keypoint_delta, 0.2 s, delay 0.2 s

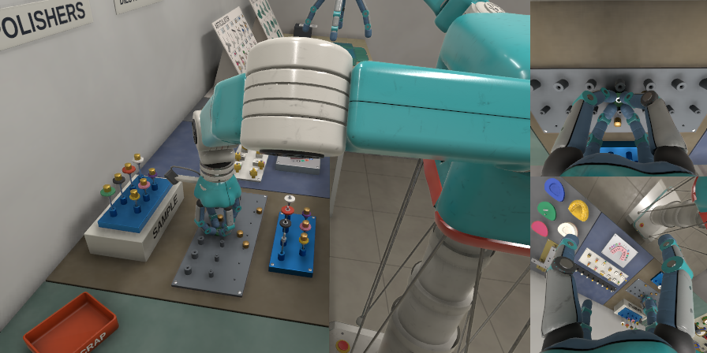R 175 159 884, 0 100 0, -26 0 -97, 126, tips 0 -73 123, 72 0 123, 0 72 123, -72 0 123. L -72 471 531, -1 100 0, -59 -1 81, 11, tips 0 11 122, 13 0 122, 0 -13 121, -13 0 122. Camera 1341, 2 55 84, 100 -4 0

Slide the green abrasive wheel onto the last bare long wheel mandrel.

R500500500500500500499500500 L500468500507501491494501508t500498499i494500497m500505497r506500497
